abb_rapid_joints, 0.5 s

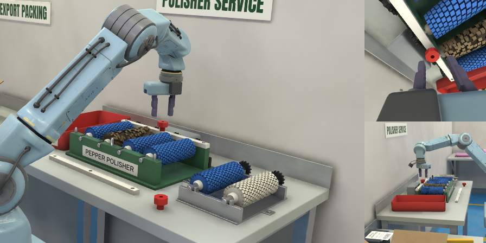R joints 19 41 47 74 -57 92 112, 637 65 131, 0 1 -100, -93 38 0, 41. Torso joints 427. Camera -361 -811 404, 75 62 -22, 65 -76 7
MoveAbsJ [19.0,40.9,46.9,73.7,-56.5,92.0,111.6], vmax, fine, tool0;
g_MoveTo 40.5;
Set_torso [427.5];

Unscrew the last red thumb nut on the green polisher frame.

MoveAbsJ [18.9,41.7,46.6,74.7,-56.3,89.8,113.1], vmax, fine, tool0;
